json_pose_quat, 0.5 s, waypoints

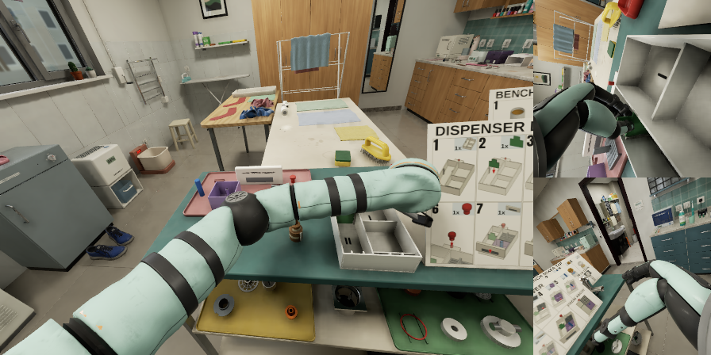R 297 -469 292, 83 39 -38, 42 -91 -1, 81, tips 13 -10 103, 18 89 104, 3 90 105. L 632 43 57, -6 47 -88, -98 -19 -3, 0, tips 12 -33 104, 20 -46 105, 5 -44 105. Base. Head 25 21. Camera 208 38 436, 73 40 -55, 42 -90 -11
{"right": {"position": [0.297, -0.469, 0.292], "rotation": [0.125, -0.813, -0.176, -0.541], "gripper": 0.081, "thumb": [0.013, -0.010, 0.103], "index": [0.018, 0.089, 0.104], "middle": [0.003, 0.090, 0.105]}, "left": {"position": [0.632, 0.043, 0.057], "rotation": [0.167, -0.751, 0.614, 0.178], "gripper": 0.000, "thumb": [0.012, -0.033, 0.104], "index": [0.020, -0.046, 0.105], "middle": [0.005, -0.044, 0.105]}, "base": [0.000, 0.000, 0.000], "head": [0.444, 0.369]}

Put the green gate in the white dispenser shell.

{"left": {"position": [0.631, 0.044, 0.056], "rotation": [0.166, -0.751, 0.614, 0.177], "gripper": 0.005, "thumb": [0.013, -0.030, 0.103], "index": [0.020, -0.049, 0.105], "middle": [0.006, -0.048, 0.104]}, "head": [0.441, 0.369]}
